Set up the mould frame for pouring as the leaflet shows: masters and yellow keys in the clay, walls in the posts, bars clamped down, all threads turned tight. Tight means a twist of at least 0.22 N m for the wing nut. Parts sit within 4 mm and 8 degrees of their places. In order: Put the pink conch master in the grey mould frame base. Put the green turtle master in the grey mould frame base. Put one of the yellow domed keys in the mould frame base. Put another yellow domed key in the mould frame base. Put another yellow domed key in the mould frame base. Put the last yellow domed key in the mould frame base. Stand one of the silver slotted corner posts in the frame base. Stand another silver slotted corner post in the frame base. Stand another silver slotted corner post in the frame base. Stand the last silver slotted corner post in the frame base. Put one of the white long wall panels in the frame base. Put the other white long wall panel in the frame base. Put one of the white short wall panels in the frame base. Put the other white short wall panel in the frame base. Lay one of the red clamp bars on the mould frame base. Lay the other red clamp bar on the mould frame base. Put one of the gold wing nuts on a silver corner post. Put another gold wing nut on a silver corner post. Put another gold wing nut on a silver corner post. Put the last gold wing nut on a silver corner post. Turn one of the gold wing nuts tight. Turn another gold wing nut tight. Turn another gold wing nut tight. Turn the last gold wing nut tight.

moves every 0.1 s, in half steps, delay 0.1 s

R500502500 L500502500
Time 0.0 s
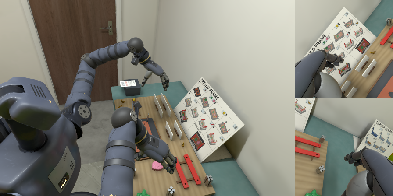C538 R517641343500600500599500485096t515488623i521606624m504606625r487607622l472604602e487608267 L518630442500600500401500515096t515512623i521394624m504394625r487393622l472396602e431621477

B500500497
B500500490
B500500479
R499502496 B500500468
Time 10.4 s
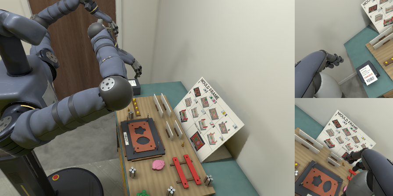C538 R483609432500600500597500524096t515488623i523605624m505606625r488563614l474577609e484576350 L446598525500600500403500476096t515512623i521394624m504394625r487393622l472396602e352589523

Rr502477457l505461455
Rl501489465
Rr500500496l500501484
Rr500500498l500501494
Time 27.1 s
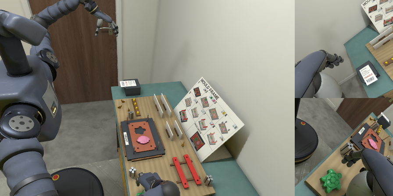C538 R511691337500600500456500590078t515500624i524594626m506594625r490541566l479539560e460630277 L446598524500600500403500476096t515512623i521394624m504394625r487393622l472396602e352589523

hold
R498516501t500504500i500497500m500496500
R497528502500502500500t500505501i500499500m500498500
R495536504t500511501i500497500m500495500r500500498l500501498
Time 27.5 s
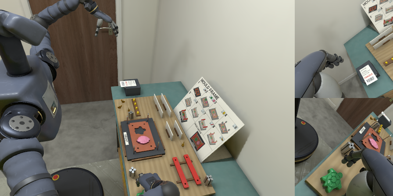C538 R511693337500600500456500590075t515502624i524592626m506592625r490541566l479539560e460631277 L446598524500600500403500476096t515512623i521394624m504394625r487393622l472396602e352589523

R498538504t500502500i500501500m500499500r500499500l501500500
R500536503t500506500i500497500m500496500r500500499l500500499
R500528500t500495499i500499500m500501500r500500501l500500501
Rm500501500
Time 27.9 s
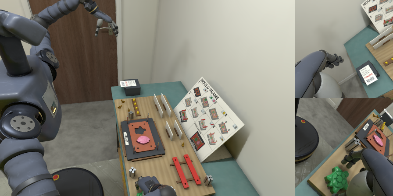C538 R511700338500600500456500590066t515509625i524590626m506589625r490540565l479539559e460633278 L446598524500600500403500476096t515512623i521394624m504394625r487393622l472396602e352589523

R500506500
R500502500t500498500
hold
Rt500506500i500497500m500496500
Ri500496500m500495500
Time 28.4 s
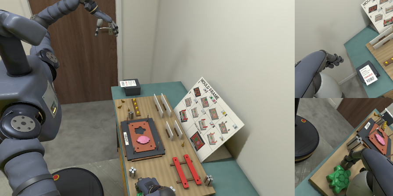C538 R511701338500600500456500590071t515504624i524590626m506590625r490540566l478539560e460634278 L446598525500600500403500476096t515512623i521394624m504394625r487393622l472396602e352589523

Rm500495500
Rt500505500i500496500m500495500
Rt500505500i500496500m500495500
Ri500496500m500499500
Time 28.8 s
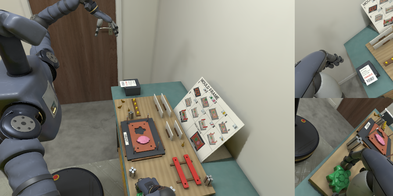C538 R511701338500600500456500590059t515510624i524585626m506584625r490540566l478539560e460634278 L446598524500600500403500476096t515512623i521394624m504394625r487393622l472396602e352589523

Rt500499500i500496500
Ri500495500
Ri500495500
Ri500495500
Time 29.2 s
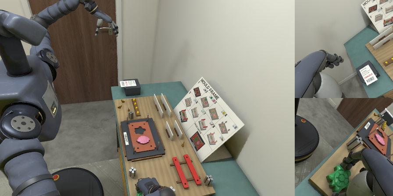C538 R511701338500600500456500590058t515510624i524580626m506584625r490540566l478539560e460634278 L446598524500600500403500476096t515512623i521394624m504394625r487393622l472396602e352589523

Rt500502500i500499500
Rt500509500i500497499m500496499r500500499l501500499
Rt501516499i499495499m500493499r500500497l501500497
Rt501518498i499492499m500492499
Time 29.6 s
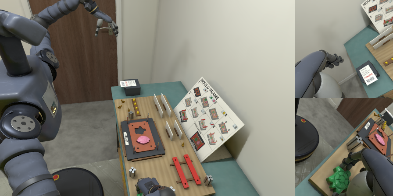C538 R511701338500600500456500590054t515512624i524577625m506583625r490540565l479539559e460634278 L446598524500600500403500476096t515512623i521394624m504394625r487393622l472396602e352589523

R500500500m500492499r500500497l501500497
R500486500t501517498i499490499m500490499r500500497l500500498
R500472500l500500498
R500464500m500490498r500500497l500500498
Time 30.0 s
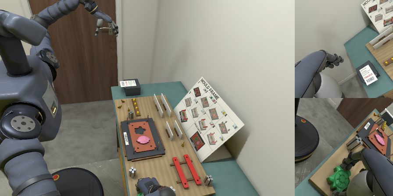C538 R511699338500600500457500590052t515513624i523577625m506583625r490540561l479539556e460633278 L446598524500600500403500476096t515512623i521394624m504394625r487393622l472396602e352589523

R498462501t500518498l500501498
R500460503r500501497l500501498
R500458503498502501500
R500454510498504501500t501519497r500501498l500501498e502478496
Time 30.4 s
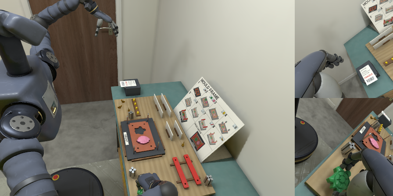C538 R511690338500600500457500590051t515512624i523576626m507582625r490541558l479540553e459630277 L446598524500600500403500476096t515512623i521394624m504394625r487393622l472396602e352589523

R498450521500508500500
R496452541500514500500
R493460560501522502500r499501499l500501499
R493476583500530500500
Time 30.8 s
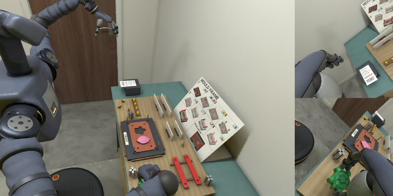C538 R510679345500600499464501593051t515513624i523576626m507582625r490541557l478541551e460627277 L446598524500600500403500476096t515512623i521394624m504394625r487393622l472396602e352589523

R492490599500538500500
R492498606500540500500
R491500607502540499500e532502529
R489502608502540499500
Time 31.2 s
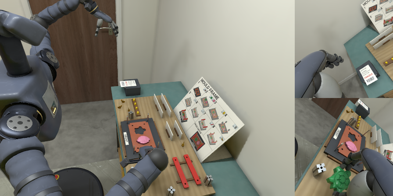C538 R509677366500600499491501600051t515513624i523576626m507582625r490542556l478542551e466628282 L446598524500600500403500476096t515512623i521394624m504394625r487393622l472396602e352589523

R489500608502542499500
R492500609502542499500
R492502609502540499500
R492502609500540500500t502518497m499491498r500501499
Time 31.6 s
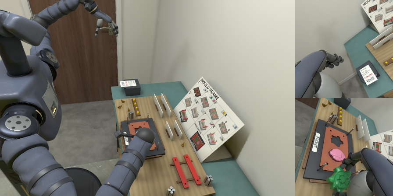C538 R507677389500600500521500598051t515513624i523576626m507582625r490542556l478542551e476631294 L446598524500600500403500476096t515512623i521394624m504394625r487393622l472396602e352589523

R490502610500542500500
R492502609500542497500
R492506606500542497500
R492522599500538500500
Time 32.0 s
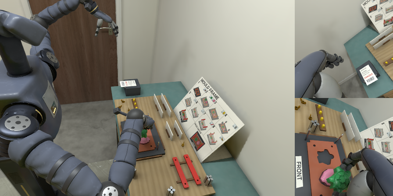C538 R505677413500600500550500587051t515513624i523576626m506582625r490543556l478542551e486636315 L446598525500600500403500476096t515512623i521394624m504394625r487393622l472396602e352589523

R491542587500534500500e518526600
R494562562499524498500
R498574534499514498500
R500568513
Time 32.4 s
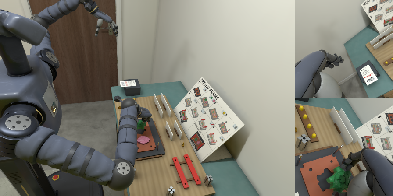C538 R504686430500600499567501574051t515513624i523576626m506582625r490543556l478542551e487643331 L446598525500600500403500476096t515512623i521394624m504394625r487393622l472396602e352589523

R500548500
R499526498
hold
hold
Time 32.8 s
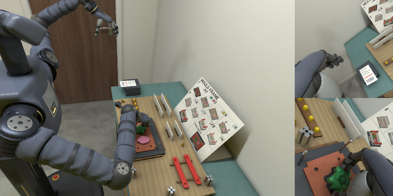C538 R503695430500600499568501573051t515513624i523576626m506582625r490543556l478542551e486646331 L446598524500600500403500476096t515512623i521394624m504394625r487393622l472396602e352589523

hold
R502502499500502500500
R500504500500506500500
R500506503500508500500
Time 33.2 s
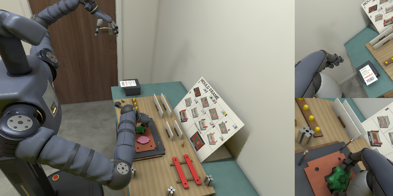C538 R504695430500600499569501573051t515513624i523576626m506582625r490543556l478542551e486647332 L446598525500600500403500476096t515512623i521394624m504394625r487393622l472396602e352589523

R500506503500510500500
R500506503500510500500
R501508502t500518498i500492499
R500510500
